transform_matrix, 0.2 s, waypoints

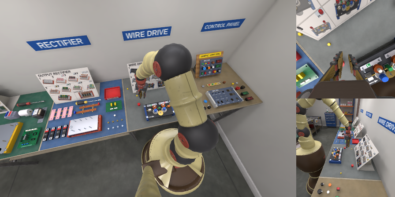R 531 115 945, -1 0 -100, -50 -87 1, 19. Base. Camera 43 178 1730, 50 -12 -86, -23 -97 0
matrix: 0.868 -0.497 -0.007 0.531 -0.497 -0.868 -0.002 0.115 -0.006 0.005 -1.000 0.945; gripper: 0.019
base: 0.000 0.000 0.000

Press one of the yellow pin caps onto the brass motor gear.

matrix: 0.915 -0.404 0.002 0.570 -0.404 -0.915 0.003 0.142 0.000 -0.004 -1.000 0.928
